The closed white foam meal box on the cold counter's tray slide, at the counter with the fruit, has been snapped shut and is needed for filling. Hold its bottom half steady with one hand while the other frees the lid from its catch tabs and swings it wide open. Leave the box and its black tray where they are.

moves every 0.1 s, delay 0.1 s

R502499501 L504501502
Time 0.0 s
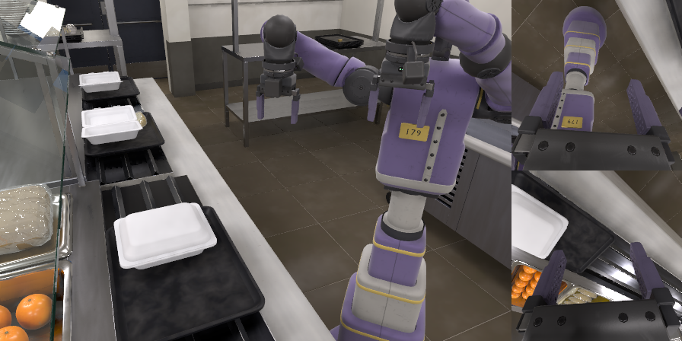C529 R514577450500600500592500462068e520541505 L561558400500600500407500538068e606535424

R502500501 L504502502
R502504501e500504498 L504505503e499506499
R502508501e500508498 L504509503e500510498
R502511501e499512498 L504513502e500514498
R502514501e499516498 L504516502e500517497
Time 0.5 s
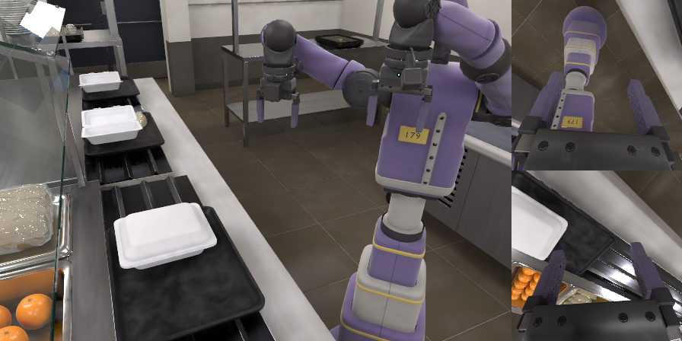C529 R514579450500600500592500462068e520543505 L561561400500600500408500538068e607536424

R501518501e499520498 L504520502e501520496
R501522501e499522498 L504523502e503521494
R502525501e498524498 L504526502e505522492
R502525502e498525498 L504526502e503523493
R502523502e498524498 L503523502e500524495
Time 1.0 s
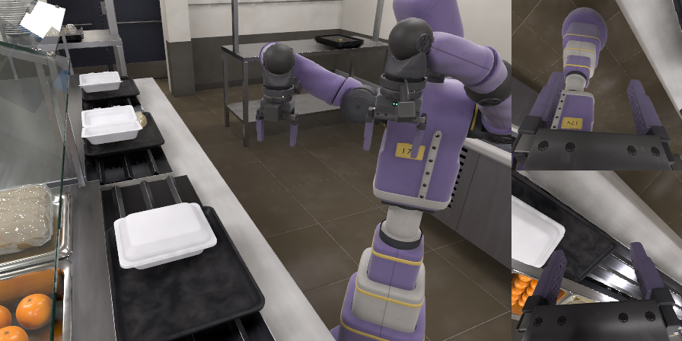C529 R514592450500600500592500462068e519554504 L561574400500600500407500538068e609546420

R502520501e498522497 L503521502e498523496
R502519501e498521497 L503521502e498523497
R501520501e499521497 L503521501e498523497
R501519502e499521497 L503520501e498522498
R502519502e498522497 L503520501e498522497
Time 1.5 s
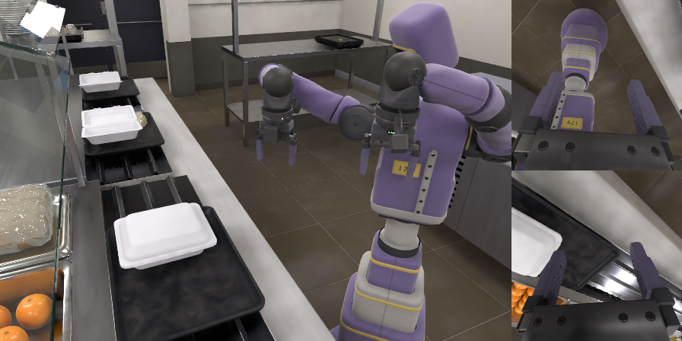C529 R514603450500600500593500462068e519567504 L561586399500600500408500538068e611558417

R502519501e498521497 L503520502e498522497
R502519501e499520497 L503519502e497522498
R502520501e499522497 L503520502e498522497
R502520502e498522497 L503521502e498523497
R501520502e498523497 L503521501e498523496
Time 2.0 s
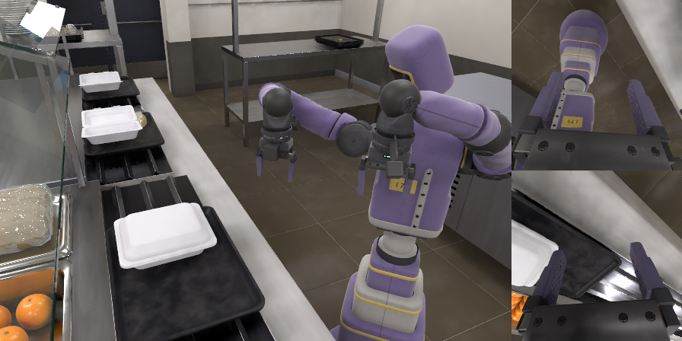C529 R514615449500600500593500462068e518580504 L561597400500600500407500538068e612569415

R501519501e498522497 L503521501e497523497
R502520501e498523497 L502521501e497523497
R502520501e498523497 L502520502e497523497
R501520502e498523497 L503520502e498523496
R501521502e498523497 L503521501e498523496
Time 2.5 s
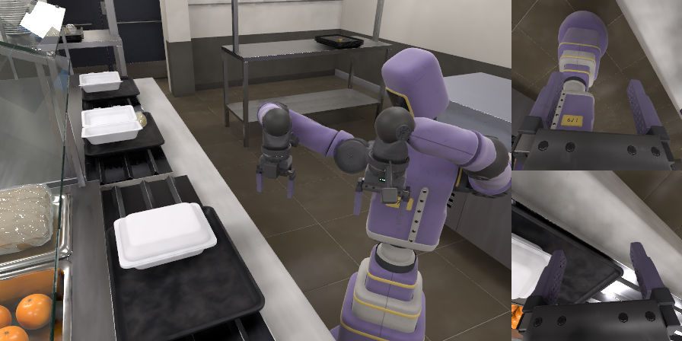C529 R514626449500600500593500462068e517593503 L561608400500600500407500538068e612581412

R502521501e498523497 L503521501501500500500e498523496
R502520501e498523496 L502521501e497523496
R501519502e498523497 L502520501e497523496
R501519502e498522497 L502519502e498522496
R502518502e498521496 L503519502e498521496
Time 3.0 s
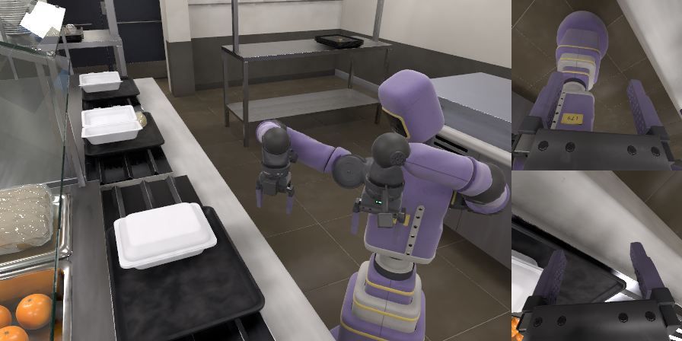C529 R514637450500600500592500462068e516606503 L561620399500600501407500538068e612592409

R502520502e498523496 L503520501e498523495
R502520501e498523497 L502520501e497523496
R501519501e498522497 L502520501e497523496
R501520502e498523497 L502520501e497524495
R502518502e499521498 L502518502e497523495
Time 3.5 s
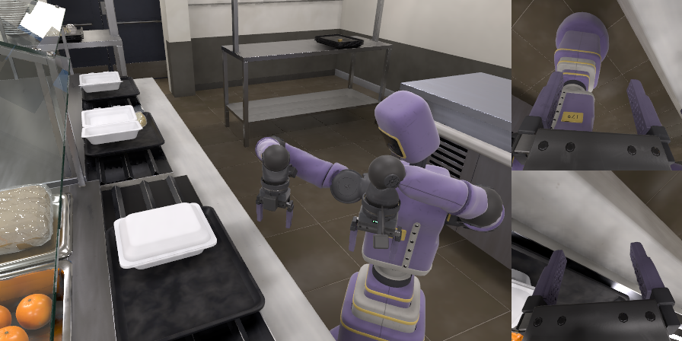C529 R514648449500600500593500462068e516619502 L561631400500600500407500538068e613604406

R502515502e500517498 L502515502e496520497
R501511502e500515497 L502511502499500500500e496518499
R501507502e500510498 L502507502e496513499
Re500504499 Le497507500
R502501502
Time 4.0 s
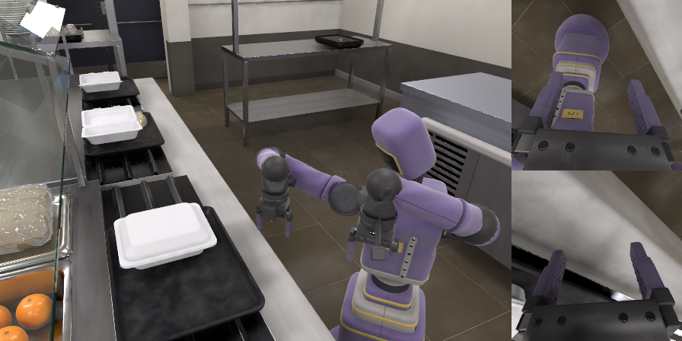C529 R514655450500600500592500462068e516628502 L561637400500600500407500538068e612613404

hold
hold
R494498509500497502480e504498506 L493503503502499508460
R485495518500494504500e511493515 L484504506503497515460e507502494
R478491525499492506500e518487521 L477504508504496518460e505503495
